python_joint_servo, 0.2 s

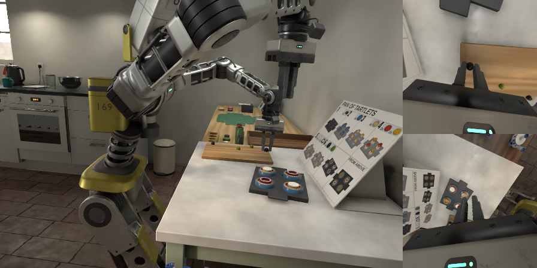R joints 132 42 -104 92 -59 104 -67, 420 -207 313, 0 0 -100, -89 -45 0, 12. L joints 110 31 -124 89 -72 68 124, 492 173 57, 0 0 -100, -97 26 0, 17. Torso joints 376. Base. Camera 219 -833 362, 0 97 -25, 100 1 5
right.servo_j([2.298, 0.737, -1.808, 1.605, -1.031, 1.813, -1.166])
right.gripper.move(0.012)
left.servo_j([1.917, 0.548, -2.167, 1.556, -1.250, 1.182, 2.164])
left.gripper.move(0.017)
torso.move(0.376)
base.move(0.000, 0.000, 0.000)

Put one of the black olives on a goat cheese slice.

right.servo_j([2.296, 0.738, -1.808, 1.608, -1.032, 1.811, -1.166])
left.servo_j([1.923, 0.456, -2.160, 1.564, -1.226, 1.165, 2.251])
left.gripper.move(0.015)
torso.move(0.377)
